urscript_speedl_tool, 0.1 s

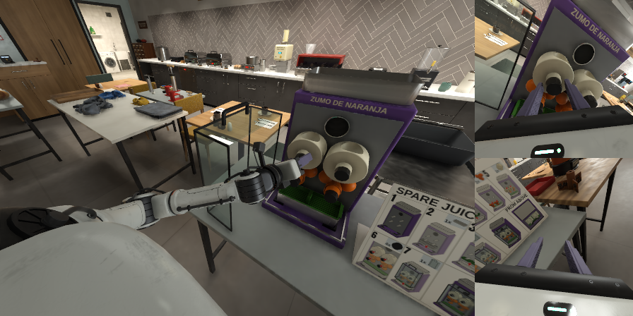R 501 550 -72, 82 53 21, -4 43 -90, 56. L 210 333 447, 69 21 69, 63 -64 -44, 56. Base. Head 40 36. Camera 620, 0 59 81, 100 0 0

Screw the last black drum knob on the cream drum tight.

speedl(in_tool([0.000, 0.000, 0.000, 0.00, 0.00, 0.00]), a=5) # right
rq_move(143) # right
speedl(in_tool([-0.017, 0.002, 0.003, -0.04, 0.67, 0.04]), a=5) # left
rq_move(144) # left
set_base([0.000, 0.000, 0.00])
set_head([0.00, 0.00])
